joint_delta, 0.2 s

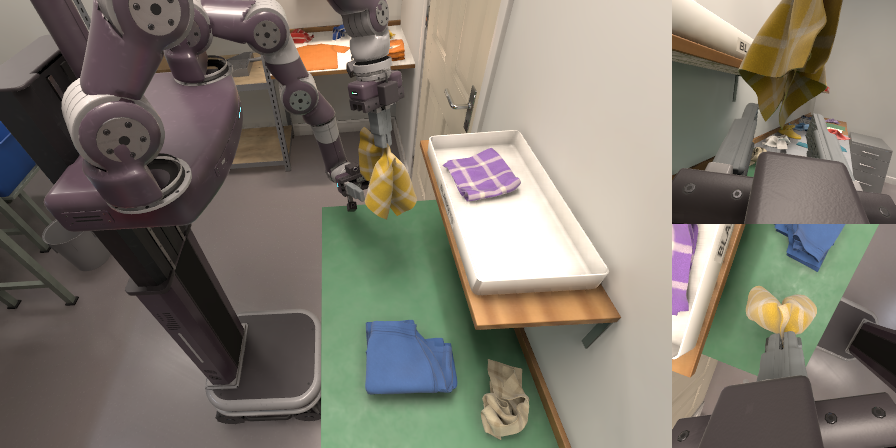R joints -34 37 7 96 156 -44 -73, 446 0 1216, 13 -25 -96, -82 -57 4, 2. L joints 9 100 50 19 -72 -109 10, 427 45 1039, 37 -85 36, -91 -41 -1, 50. Torso joints 981. Base. Camera 371 -630 1653, -4 68 -73, 100 -2 -7

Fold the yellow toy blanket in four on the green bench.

R499497498500502495499502 L494510482494498493516497 B500500500
